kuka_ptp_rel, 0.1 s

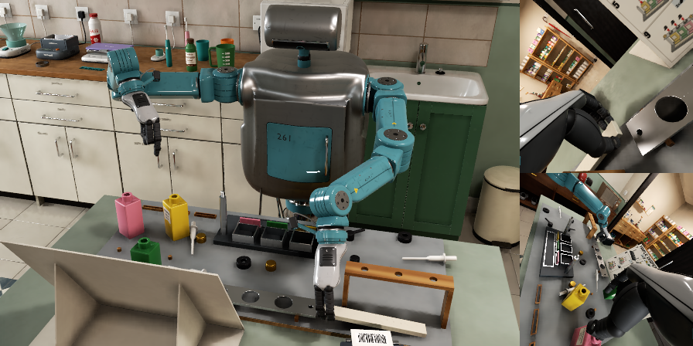R joints 96 75 -55 108 105 -83 -8, 464 -329 254, -1 0 -100, 72 70 0, 40, tips 15 9 124, 15 84 126, 6 44 74. L joints 94 12 -87 42 55 -62 41, 741 172 58, -1 13 -99, -100 -8 0, 24, tips 15 -27 124, 23 -66 125, 5 -66 125. Torso joints 243. Base. Camera 1622 247 834, -86 -21 -46, -24 97 0

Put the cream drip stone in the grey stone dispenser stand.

R: PTP_REL {A1 0.08, A2 -0.02, A3 0.05, A4 -0.05, A5 0.03, A6 -0.09, A7 0.00}
L: PTP_REL {A1 0.84, A2 -0.59, A3 -1.59, A4 0.29, A5 1.78, A6 0.65, A7 1.25}
L: GRIP(9.3)
L: SET_thumb({thumb_x 0.1, thumb_y 1.9, thumb_z 1.0})
L: SET_middle({middle_x -0.3, middle_y -1.2, middle_z 0.5})
